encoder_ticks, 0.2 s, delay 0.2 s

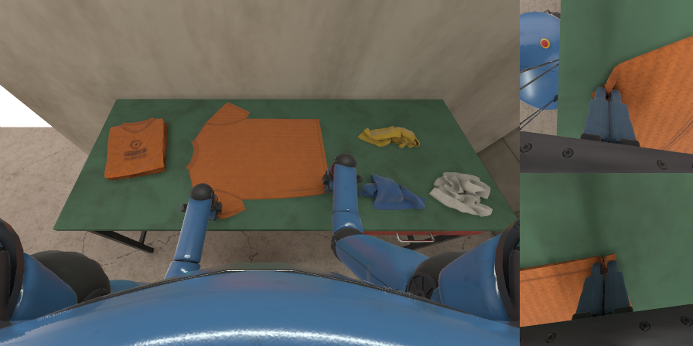R joints 13 15 70 0 -85 -103, 510 -312 835, 0 0 -100, -100 0 0, 6. L joints -4 -7 96 0 -89 -86, 388 196 835, 1 0 -100, 100 0 1, 5. Torso joints 800. Base. Head 0 60. Camera 96 0 1709, 50 0 -87, 0 -100 0
2193,2216,2846,2049,1083,881,6,2003,1965,3145,2045,1038,1067,5,800,0,0,2048,2047,2733

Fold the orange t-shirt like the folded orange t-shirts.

2192,2217,2840,2049,1087,881,1,2005,1968,3141,2047,1037,1065,0,800,0,0,2048,2047,2733
